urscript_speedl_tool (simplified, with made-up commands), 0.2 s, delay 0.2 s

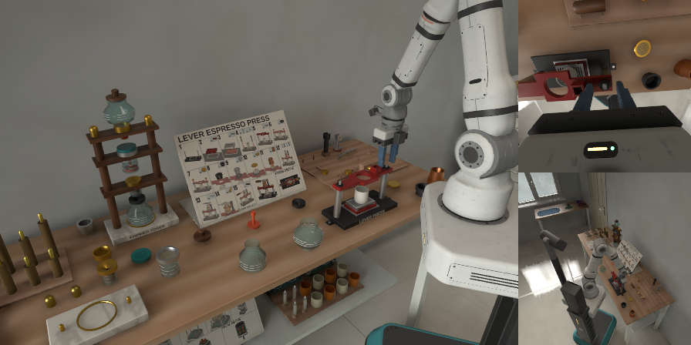R 407 567 1118, 0 100 0, 85 0 53, 43. Base. Camera 717, -1 47 88, 100 2 0

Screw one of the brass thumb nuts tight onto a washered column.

speedl(in_tool([0.149, 0.003, -0.010, -0.01, -0.01, -1.40]), a=5)
rq_move(156)
set_base([0.000, 0.000, 0.00])
